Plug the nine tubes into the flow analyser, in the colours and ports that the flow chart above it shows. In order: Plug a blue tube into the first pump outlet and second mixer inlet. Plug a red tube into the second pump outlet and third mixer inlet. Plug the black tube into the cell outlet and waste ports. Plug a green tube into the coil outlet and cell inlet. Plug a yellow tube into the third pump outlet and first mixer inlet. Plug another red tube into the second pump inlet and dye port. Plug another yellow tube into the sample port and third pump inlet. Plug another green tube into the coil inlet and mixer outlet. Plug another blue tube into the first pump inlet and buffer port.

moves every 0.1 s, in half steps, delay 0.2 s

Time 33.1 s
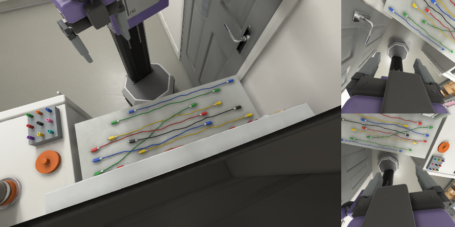C569 R463581324500600500424500435094e405564372 L539604388500600500424500435094e536560472

hold
B500500497
B500500488
B500500474
R497500499 B500500459
R493500497 B500500447
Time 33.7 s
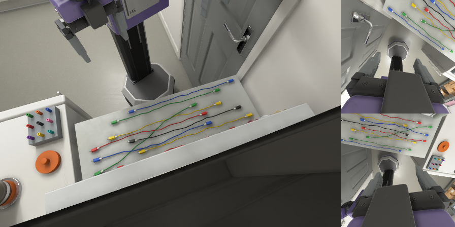C569 R459581324500600500422500438094e402564374 L537604386500600500422500437094e536560469

L493500497 B500500438
R494500499 B500500430
B500500423
B500500418
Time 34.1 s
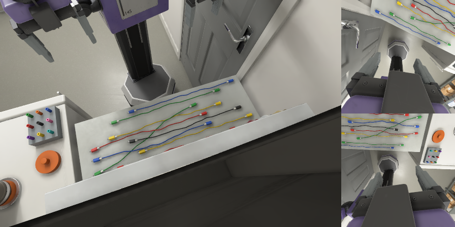C569 R434581324500600500413500451094e387564382 L521604372500600500413500451094e534560454

L498498501 B500500416
R497500502 B500500416
B500500419
B500500424
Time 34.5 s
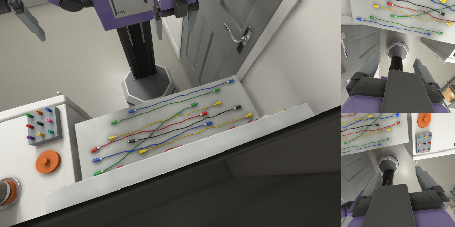C569 R401581330500600500404500472094e369564398 L497604357500600500404500472094e529560435

B500500431
R506498501 L503500501 B500500440
B500500451
B500500463
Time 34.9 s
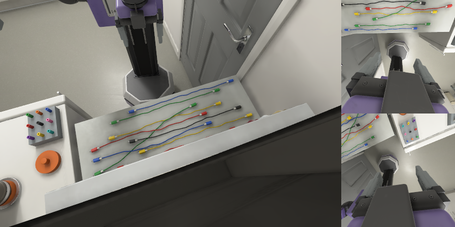C569 R375581342500600500400500492094e356564415 L474604350500600500400500492094e520560419

R503500498 L504500500 B500500476
R503500498 B501500490
R505500497 L506500501 B508500507
L504500500 B521500524
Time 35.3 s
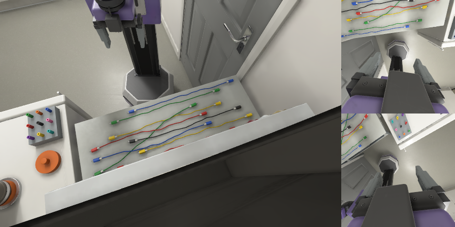C569 R365581348500600500400500499094e353564422 L465604348500600500400500499094e516560414

L507502496 B538501542
R507504484 B551503556
R507506481 B560504566
B563504568
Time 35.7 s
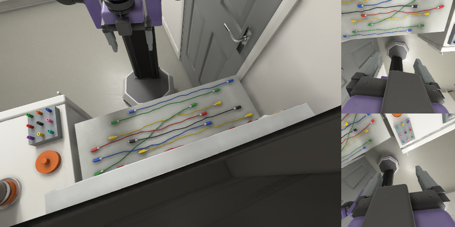C569 R378581329500600499401500490094e359564400 L478604339500600499401500489094e522560408

L506500501 B562504564
B556503559
B545502548
B531501533
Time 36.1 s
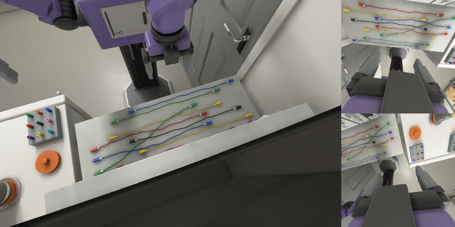C569 R409581292500600500404500472094e376564360 L505604321500600500404500471094e535560399

B515501517
R490496511 L493496507
hold
hold
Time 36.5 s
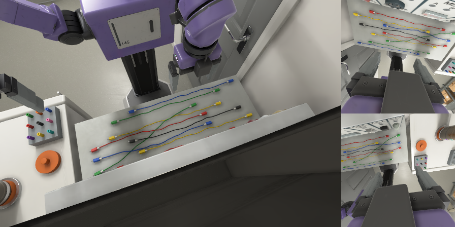C569 R421582282499600501406500466094e383564348 L514605316500600500406500466094e539560396

hold
hold
L504502495
hold
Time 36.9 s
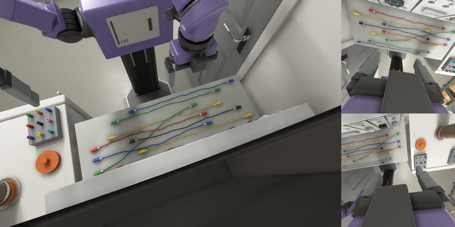C569 R419581283500600500406500466094e382564349 L513604317500600500406500466094e539560396

hold
hold
hold
hold
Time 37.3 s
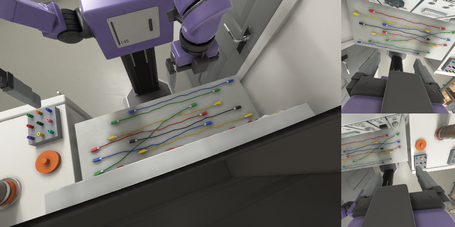C569 R419581284500600500406500466094e382564348 L513604317500600500406500466094e539560396

R502510503503486498460 L490510492500498512460 B500500500
R503518508507470496460 L480518487499496524460
R501528513509456492460 L468526480497494537460
R503532512511450491465 L466532476497492540462
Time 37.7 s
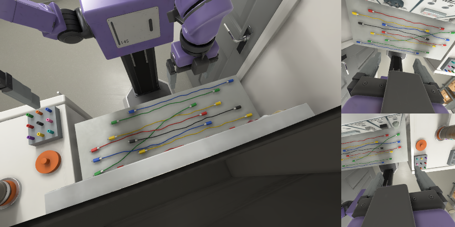C569 R419582284501600501408501460057e381564348 L512605316495600500406495465061e540561395

R503536512511448491500 L466534472496492543500
R503538512511444491500 L462536470496490543500
R502542515511440491500 L460536466492490543500
R501544516510436489500 L457540466491488541500
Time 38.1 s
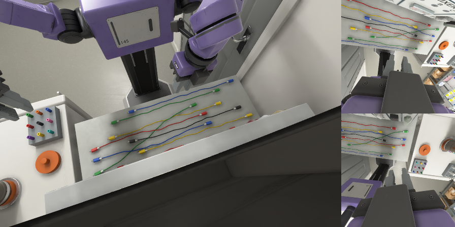C569 R420588286504600509425509435022e377567347 L506611312471596497412472461023e546565393

R501548516510432489500 L456544464488486541500
R500550519510430489500 L457548461484484538500
R500554519509426492500 L457552458480482536500e543534494
R499558517509424492500 L461554456478478533500
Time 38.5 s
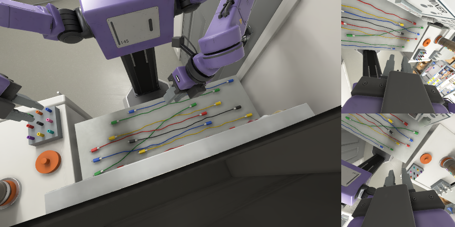C569 R420596289506598517457517412022e373570346 L498618305450586488425450457023e553570391

R499560517509422492500 L466556458476476529500
R498562515508422490500 L471554457474472526500
R498562515506420491500 L474554459472470523500
R497562514505420492500 L478552464472466520500
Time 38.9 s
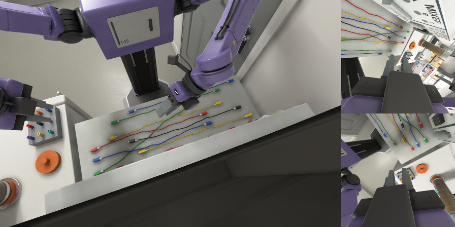C569 R420606291501597523501523403022e370572344 L492628298438573470441432456023e559575391

R497562514506418494500 L485550469471466518500
R497562511505418497500 L490548473473464517500
R496560509505418497500 L498546478473462517500
R497560507506418498500 L504544483475462516500
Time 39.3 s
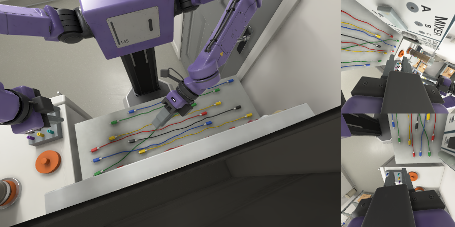C569 R419617294493596526547526416022e369575343 L489636292439559447458419459023e561578391

R494560506506418498500 L510542489476460515500
R495560503506416501500 L515540493479460511500
R496558500506416501500 L522538498480458510500
R496558498507416503500 L529536501484458508500
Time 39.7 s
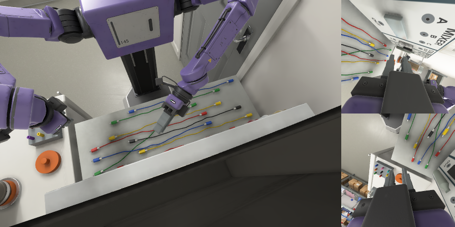C569 R419628295481596523581528449022e369576341 L490644289449545427475411463023e561578389

R495558496508418505500 L536538505486456509500
R497558495509418506500 L542538507490454506500
R497558492510418508500 L549540510495454503500e448482478
R498558489513418509500 L552538512497452499500e438478477
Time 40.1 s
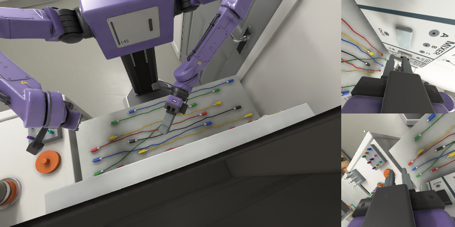C569 R418638294469594515595532495022e370577340 L495651290467536413488407466023e556577386

R498558485513418509500 L556540514501450494500
R498558482515420509500 L560540517504448491500
R501560478516420511500 L564542519509446487500
R502562477518422514500 L569542520513444483500
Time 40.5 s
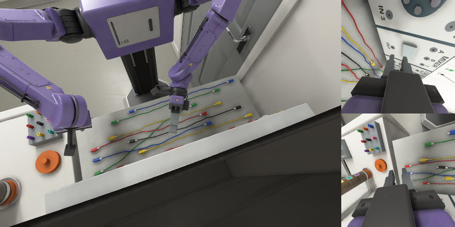C569 R417648292460591504584535542022e373578337 L505657292494536407497407464023e546573382

R502564473521422515500 L578542522518442477500
R504566469522424517500 L583542526524440471500
R505566466524428516500 L586544531533440470500
R505566464525432517500 L583544535540440470500
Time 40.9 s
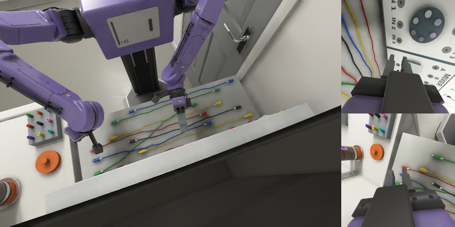C569 R418659287451587495552533579022e379579333 L518665296529543414499411455023e533572379

R505562464523438518500 L577546536550444474500
R505558464522446517500 L570544536554450478500
R508550467521454515500 L561540533558456483500
R506544468520460513500 L550538530559462489500
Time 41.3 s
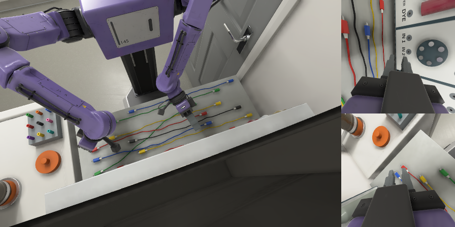C569 R419670281446583488515524596022e387583328 L531672302561554442503425434023e525574375

R506540472517466513500 L540534527559468496500
R503536475515470512500 L533530526556474503500
R503532479514474510500 L529526524554480506500
R503528482513476509500 L526524522551482510500
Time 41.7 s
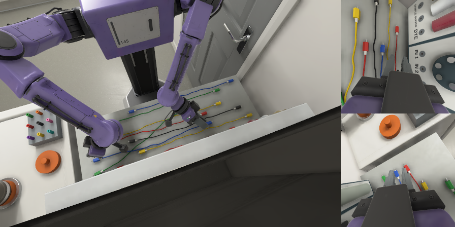C569 R420677276442580485492513599022e394587324 L539678307572565477516451414023e525580370

R504524483513480509500 L522522519549484514500
R504522483511482507500 L519520519546486516500
R504520483510484508500 L516518518543490520500
R501518487509486506500 L515516516539492520500
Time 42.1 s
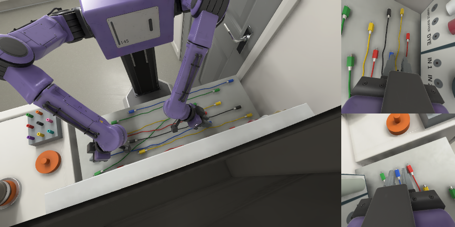C569 R420682273440578483479505598022e398590322 L543682311568573504528480406023e529586367

R502512492506490506500 L509510511528494515500
R501506497
hold
hold
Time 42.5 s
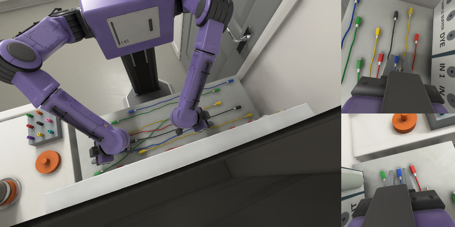C569 R421684271438576482472500596022e401592321 L545684313560577521533500405023e532591365

hold
R496518500 L501516502499502498500
R492534498499500498500 L499534503499504498500
R492544498 L499544503
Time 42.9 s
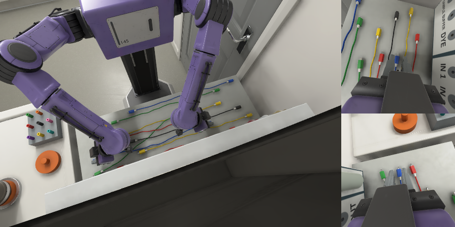C569 R420685271438577482472500596022e401592321 L545685313561577521532500405023e532591365

R496540498 L498538501
R499526498 L500526500
R501516502 L500516500
hold
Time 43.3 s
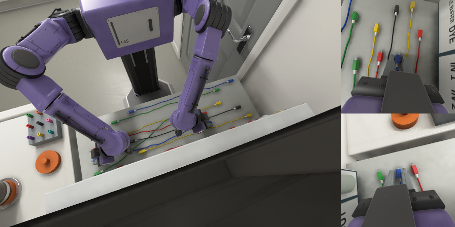C569 R419692271439577482472500596022e401596319 L545691313561576520531500405023e532595363

hold
hold
R501502497500500500487 L500504500500500500487
hold
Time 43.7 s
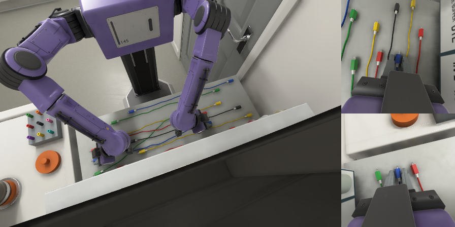C569 R419692271439577482472500596022e401596319 L545692313562576520531499405023e531595363

hold
L501504502501500502500
R500496500500498500494 L501500502
R503476501500494500500 L501478502501504502494
R509450499500488500500 L500452500503512501500
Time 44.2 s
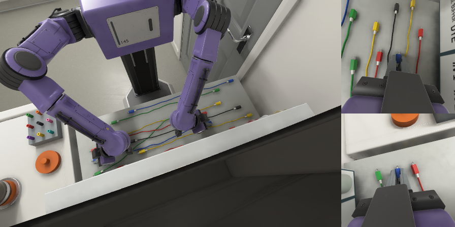C569 R419692271439577482472500596014e401596319 L545692313562576519531499405015e532595363

R523426502500476500500 L501428497503524498500
R539418509500466500500 L500418496505534497500
R554422511500458500500 L500420496505542497500
R563432510500454500500 L498428494506544498500
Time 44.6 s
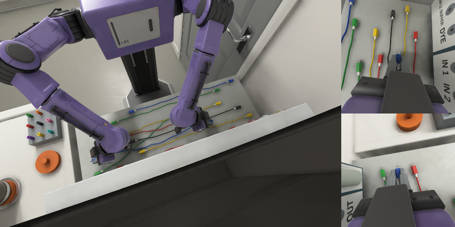C569 R422682271442577475460500592014e399589322 L545682313564576513520501402014e532587366

R569440511501454502500 L499436491505544497500
R571444512500452500500 L501442490507544496500e498450539
R572444514500454500500 L498444489507544496500e500452540
R573444515500452500500 L499444491507544496500e505454542
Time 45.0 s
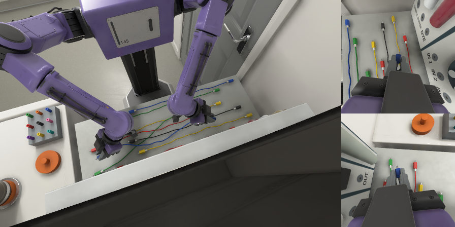C569 R434671273450577460437500578014e400581327 L545671311567574499494504400014e533577373

R576444516500454500500 L498444489505544497500e513456544
R579444516500454500500 L501444490505544497500e517460546
R581446515500454500500 L501446490506546498500e519462549
R579446516500454500500 L501446490508546497500e522466550
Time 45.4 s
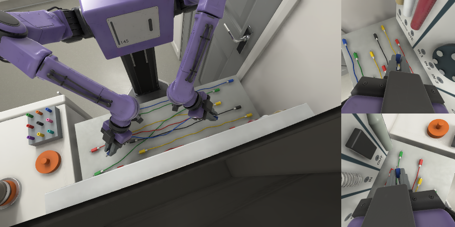C569 R447662276463577448418500557014e400575331 L545661310566573483468508406014e534570381

R579446516500452500500 L501444490507546496500
R580444518499452498500 L498444489505544497500
R582444517499452498500 L500446488505544497500
R582446517500454500500 L500446488505544497500
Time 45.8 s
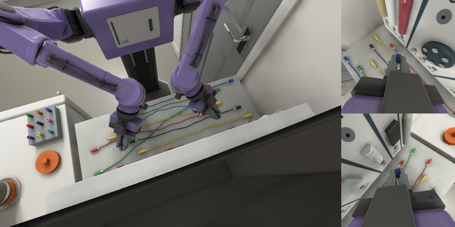C569 R460652279479577439405500532014e400572334 L545652308561573469444512418014e538564389

R582446517500454500500 L501448490505544497500
R583446516500454500500 L501448490505546497500
R582446514499452498500 L501450487506546498500
R581450508500454500500 L501450483505544497500
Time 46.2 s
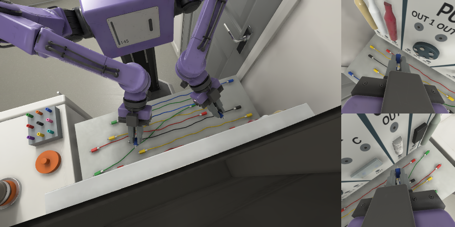C569 R474643282497577436400500505014e400570336 L545643306552573456424516437014e544561398

R578454496500454500500 L506456472506542498500
R573460480502458499500 L510462460505540497500
R559472463501466497500 L515474448505532497500
R541486453501476497500 L515486445503522498500
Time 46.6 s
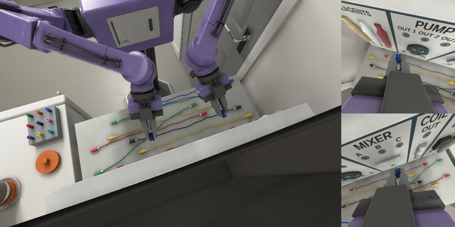C569 R488635282514577438402500478014e401571335 L545635302540574447411519459014e551562404

R521496463 L511494458502512499500
R508498479
hold
R499498503498500501500
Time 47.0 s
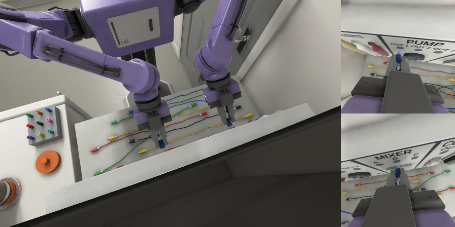C569 R493633275521577440405501468014e403574332 L548633294535575444407520468014e553565401

hold
hold
hold
R499500498
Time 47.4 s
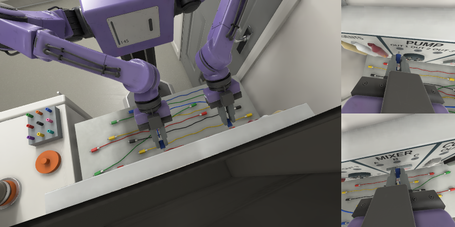C569 R493633276521577439405500468014e403574332 L548633295535575444407520468014e553565401

hold
R500500500
hold
hold
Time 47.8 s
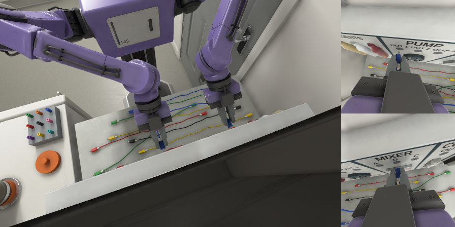C569 R493633276521577439405500468014e403574332 L548633294535575444407520468014e553565401

hold
hold
hold
R500498500
